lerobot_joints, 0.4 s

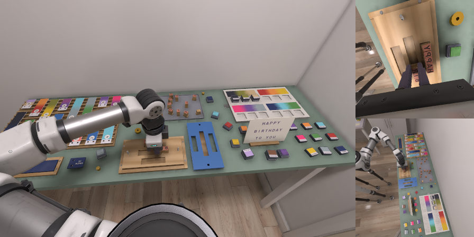R joints -64 97 92 134 87 84 28, 585 -15 41, 0 0 -100, 99 -14 0, 16. Torso joints 581. Base. Head -13 48. Camera 247 -17 571, 65 -15 -74, -22 -98 0
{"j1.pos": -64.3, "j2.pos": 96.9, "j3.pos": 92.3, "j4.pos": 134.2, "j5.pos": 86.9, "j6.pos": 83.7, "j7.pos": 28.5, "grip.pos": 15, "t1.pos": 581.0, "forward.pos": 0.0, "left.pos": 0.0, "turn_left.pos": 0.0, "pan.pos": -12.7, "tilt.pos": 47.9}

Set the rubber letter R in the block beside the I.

{"j1.pos": -64.1, "j2.pos": 96.5, "j3.pos": 92.8, "j4.pos": 134.2, "j5.pos": 87.2, "j6.pos": 83.3, "j7.pos": 28.3, "grip.pos": 24, "t1.pos": 580.9, "forward.pos": -0.2, "left.pos": -0.1, "turn_left.pos": 0.0, "pan.pos": -12.7, "tilt.pos": 47.9}
